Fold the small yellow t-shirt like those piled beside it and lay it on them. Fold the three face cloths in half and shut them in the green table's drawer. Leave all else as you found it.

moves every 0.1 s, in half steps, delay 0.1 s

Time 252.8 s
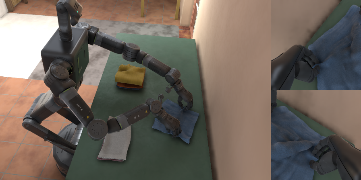C543 R559765449508600501594493466018t516531623i521563625m505565625r487560622l472561609e462725419 L582766494498600497414500551000t516455619i520439623m504442623r488439621l472437609e500706555

R482506498500508502500 Lt504472483i499521492m500509497r500504500l500504500
R482506498500508502500 Lt504471482i497522491m500510497r500504500l500504500
R480504497500506502500 L495504503t504470482
R480506497500506502500 Li500523491m501509497r500502500l500502500
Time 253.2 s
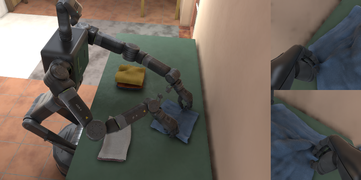C543 R555765448507600501592494461018t516531623i521563625m505565625r487560622l472561609e460726418 L582766493498600497414500551000t514455620i517440624m503444623r488444621l472442609e500706554

R480506499500506502500 Lt506469481m501509496r500502500
R482506500501508502500 Li502525490m501510496l500502500
R480506499 Lt504468480m501511495r500502500
R484506498500504502500 Ll500502500
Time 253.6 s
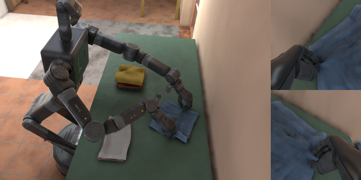C543 R552765448506600502590495457017t517532623i521563625m505565625r487560622l472561609e459727417 L582765494499600497414500551000t516455621i520440625m504445624r488446621l472444609e500706555

L497504503t505467480i500525489r500502500
Lt505467479l500501500
hold
hold
R496494499501502502500 L499502506
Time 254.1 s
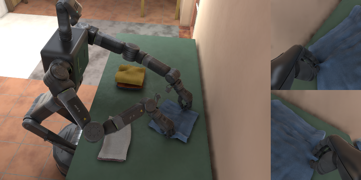C543 R551765448506600501590495456017t517531623i521563625m505565625r487560622l472561609e458727417 L582765493499600497414500551000t516455621i519440625m504445624r488448621l472445609e500706554

R498484500503502505500 L499498506
R500476498502500507500 L501496504i501526488
R502470499502500507500r500499500 L501494504500498500500
R503462495503502511500t499495501i500508501m499506501r500510500l500512500 Lm501511495
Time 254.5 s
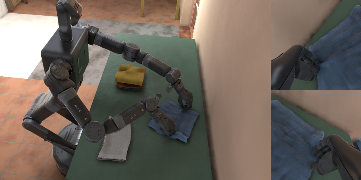C543 R551762447502600503590500456021t516528624i521563625m505565625r487559622l472561609e460725417 L582765493498600497414500550000t517455621i520440625m504445624r488448621l472445609e500705554

R508454492507502514500t499492501i500511501m499509501l500514500
R511450490508502516500r500510499l500513500 Ll500501500
R509454490508502516500r500508500 Lt504467479
R503470495505502512500r500506500
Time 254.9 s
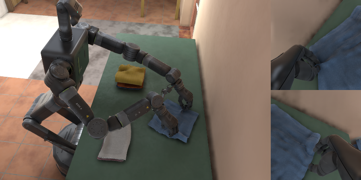C543 R553753445491599508588512455038t515520625i521574626m504574626r487571621l472576609e465719418 L582765494498600497413500550000t517455621i521440625m505445624r488448621l472446609e500705555

R500486500
hold
Li499527488
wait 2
Lr500501500
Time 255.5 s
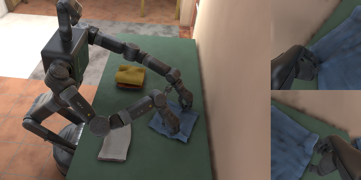C543 R553752445489599509588514454039t514520625i521574626m504574626r487575622l472576609e466718419 L582765494498600497413500550000t516455621i520440625m505446624r488448621l472446609e500705555

L495498505t505466478
hold
hold
hold
R499512504497502495500t501502500i500498500m500498500r500498500l500498500
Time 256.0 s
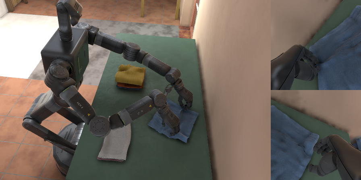C543 R553752445489599509588514454039t514520625i521574626m504574626r487575622l472576609e466718419 L582765494498600497413500550000t516455621i520440625m505446624r488449621l472446609e500705556

R499524506496504491500
R499532506495504488500r500498500
R499530506495504488500
R499528504494502490500
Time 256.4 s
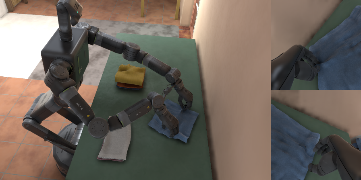C543 R553758445496600506587507452036t515521625i521572626m504572626r487573622l472575609e464722419 L582765494498600497413500550000t516455621i520440625m505446624r488449621l472446609e500705556

R497526503496500493500
R498524501496500493500
R498524501495500495500e492506498
R498514501497500495500
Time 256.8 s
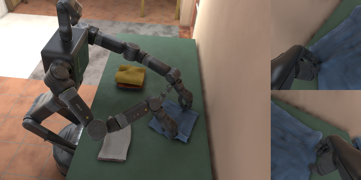C543 R553763445501600503587501452035t515521625i521572626m504572626r487573622l472575609e462725419 L582765494498600497413500550000t516455621i520440625m505446624r488449621l472446609e500705556

hold
R497498503
hold
L497498503
R500498502
R500502502
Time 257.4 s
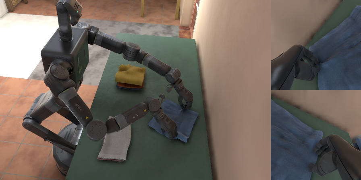C543 R553764445502600503587500451035t515521625i521572626m504572626r487573622l472575609e461725418 L582765494498600497413500550000t516455621i520440625m505446624r488449621l472446609e500705555

R500504502
R498506501
R498504501
R498506501t500500499
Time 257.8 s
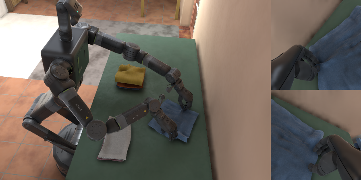C543 R554765445502600503587500451035t515521625i521572626m504572626r487573622l472575609e461725418 L582765494498600497413500550000t516455621i520440625m505446624r488449621l472446609e500705555

hold
Rt500501499m501500499
Ri501500500
Rm501500500
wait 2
Rt500504501i500494500m500496501r500495500l500495500
hold
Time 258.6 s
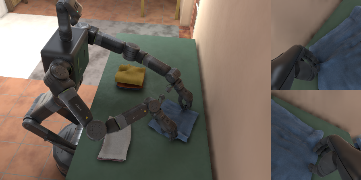C543 R554765445502600503587499451035t515521624i521572626m505572625r487573622l472575609e461725419 L582765494498600497413500550000t516455621i520440625m505446624r488449621l472446609e500705555

Rt500504500i500494500m499495500r500495500l500495500
R497506503t500506500i500494500m499495500r500495500l500495500
Rt500506500i500494500m500495500r500495500l500495500
Ri500493500m500495500r500495500l500494500
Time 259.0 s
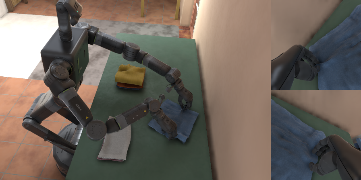C543 R554765446502600503587499451025t515525625i521565626m504566625r487566622l472568609e461725419 L582765494498600497413500550000t516455621i520440625m505446624r488449621l472446609e500705555

Rt500506500i500493500m500495500r500495500l500494500
Rt500507499i500492499m500495500r500495500l500494500
Rt500508499i500492499m500495500r500495500l501494500
R496504501t500507499i500492499m500495500r500494500l501494500
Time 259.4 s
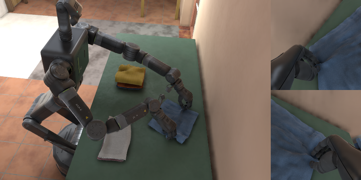C543 R554765446502600503587499451013t515531625i522557626m504560625r487559622l472560609e461725419 L582765494498600497413500550000t516455621i520440625m505446624r488449621l472446609e500705555

R496504501m500495500r500494500l500494500
Rt500505500i499493499m500495500r500494500l500494500
R496506499t500505500i499493499m500495500r500494500l500494500
Rt500504500m500494500r500494500l500495500
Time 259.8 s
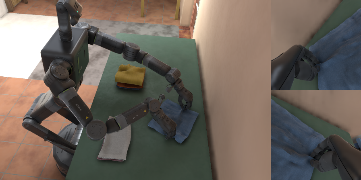C543 R554765446502600503587499451004t515534625i521552626m504554626r487551622l472552610e461725419 L582765494498600497413500550000t516455621i520440625m505446624r488449621l472446609e500705555

Rt500502499i500497499m500494499
Rm500493499
R496506501t502522493i499489496m501494497
Rt504538483i497480491m501491494
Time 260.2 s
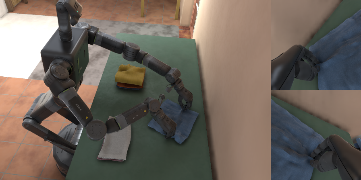C543 R554765446502600503587499451002t515533625i522551626m504550626r487547622l472549610e461725419 L582765494498600497413500550000t516455621i520440625m505446624r488449621l472446609e500705555

Rt507550471i496473485m501488491
hold
Rm500486492
hold
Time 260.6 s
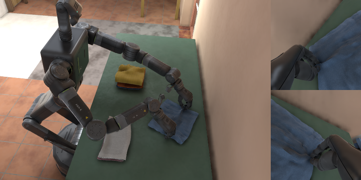C543 R553765446502600503587500451000t516537625i522551626m508552625r487547622l472549610e461725419 L582765494498600497413500550000t516455621i520440625m505446624r488449621l472446609e500705555

hold
hold
R498506500
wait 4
R498504500
hold
hold
hold
R498506501
hold
hold
R498492501 L497484503
R498478501 L495470503
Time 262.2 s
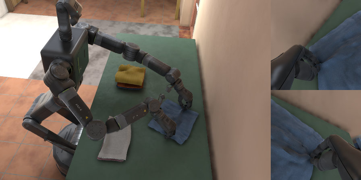C543 R553764446502600503587500451000t516537625i522551626m508552626r487547622l472549610e461725419 L582764494498600497413500550000t516455621i520440625m505446624r488449621l472446609e500705556

R498466501 L495458505500498500500m500511495
R500458502500500500500 L494458507e512474519
R497456503 L494458507500498500500
R499456504 L492458506
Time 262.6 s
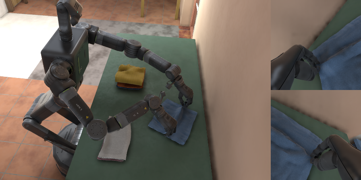C543 R554757446502600503587500451000t516537625i522551626m508552626r487547622l472549610e462723418 L581756495498600497413500549000t516455621i520440625m505446624r488449621l472446609e503701561

R497454505500498502500 L488454507500496502500
R498446508498494501500 L485444513502492500500i500527488
R498440510498492501500 L482440516502492500500
R498440510498492500500 L481440518502492500500m499511494l500501500
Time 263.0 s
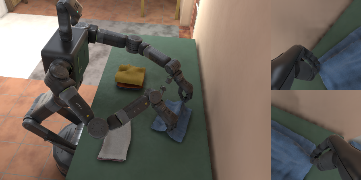C543 R553748447501600502589500454000t516537625i522551626m508552626r487547622l472549610e464719418 L579746496498600498411499545000t517455621i520440626m505446624r488449621l472446609e505696567

R495440511500492500500 L481440518500492500500
R495442511498490501500 L479442518500492498500t505465477i499527487r500501500
R493452521498488501500 L472454528502488499500i499528487m502511494
R492466531498486501500 L463466540502486500500
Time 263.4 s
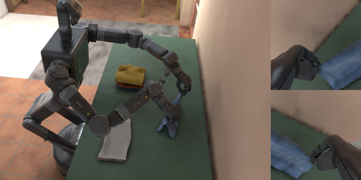C543 R553737449500600501592500460000t516537625i522551626m508552626r487547622l472549610e467714418 L575736500499600499408500539000t517455621i522440626m503446624r488449621l472447609e506691575

R489474536500484502500e508486502 L459472548502484500500
R489472538500482500500 L457472549502484500500
R487472536498484500500 L457474547502484500500
R487476538498484500500 L457476547502484500500
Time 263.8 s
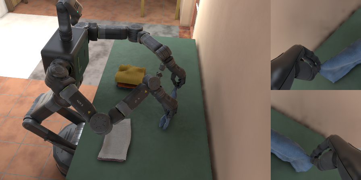C543 R551732456500600500596500471000t516537625i522551626m508552626r487547622l472549610e468712418 L567730510500600500404500529000t518455621i523440626m505446624r488450621l472447609e506689587

R485482546500482500500 L454482553502484500500
R483490553500482500500 L450490560500484500500
R479494559500482500500 L445494565500482502500
R480496555500484500500 L450496562500484502500
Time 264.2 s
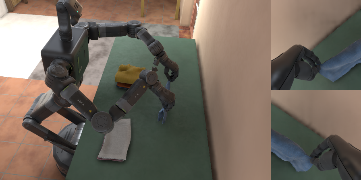C543 R548729466500600500599500483000t516537625i522551626m508552626r487547622l472549610e470712420 L557728521500600500401500517000t517455621i523440626m505446624r488450621l472447609e504689600

R485498535 L467496541501490502500
R492498515500496500500 L486500517
hold
R500498498
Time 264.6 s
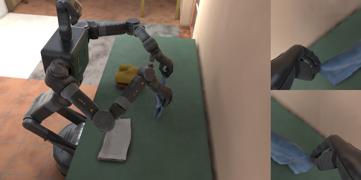C543 R546729471500600500599500487000t516537625i522551626m508552625r487547622l472549610e471713422 L553728526499600500401499512000t517455621i523440626m505446624r488450621l472447609e503689604

hold
hold
hold
R498496500 L500496500
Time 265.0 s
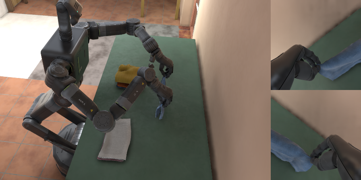C543 R546729471500600500599500487000t516537625i522551626m508552625r487547622l472549610e471713422 L553728526499600500401499513000t517455621i523440626m505446624r488450621l472447609e503689604

R498496500 L500496498
hold
hold
hold
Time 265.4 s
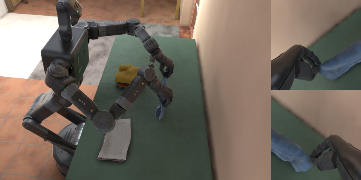C543 R546729470500600500599500487000t516537625i522551626m508552625r487547622l472549610e471713422 L553728526499600500401499513000t517455621i523440626m505446624r488450621l472447609e503689604

hold
hold
hold
B499496500
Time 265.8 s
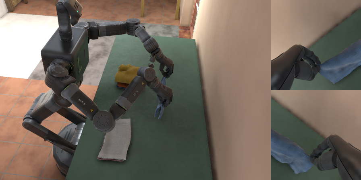C543 R546729470500600500599500487000t516537625i522551626m508552625r487547622l472549610e471713422 L553728526499600500401499513000t517455621i523440626m505446624r488450621l472447609e503689604

B495488500
B490477500
L493496494500500498500 B486465500
B482456500
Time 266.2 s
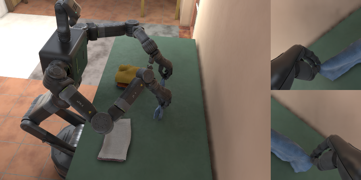C543 R542729463500600499599500487000t516537625i522551626m508552625r487547622l472549610e466713414 L549728519499600500401499513000t517455621i523440626m505446624r488450621l472447609e498689596

B478447501
B476442501
B475439501
B474437500
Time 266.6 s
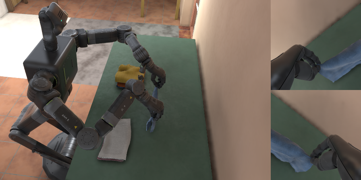C543 R531729444500600500599500487000t516537625i522551626m508552625r487547622l472549610e457713398 L538728499499600500401499513000t517455621i523440626m505446624r488450621l472447609e489689580

B475439500
B476442500
B478447501
B481454501
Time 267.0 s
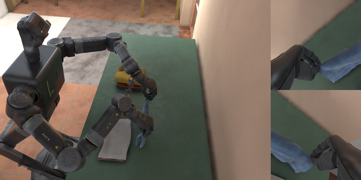C543 R515729417500600500599500488000t516537625i522551626m508552625r487547622l472549610e441713368 L522728472499600500401499512000t517455621i523440626m505446624r488450621l472447609e472689551

B485463500
B489473500
L501498504 B493483500
hold
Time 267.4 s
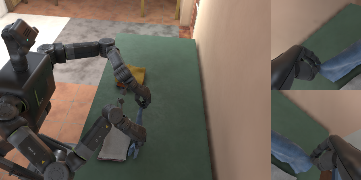C543 R509729405500600500599500488000t516537625i522551626m508552625r487547622l472549610e434713357 L516728461499600501401499512000t517455621i523440626m505446624r488450621l472447609e465689539

hold
hold
hold
hold
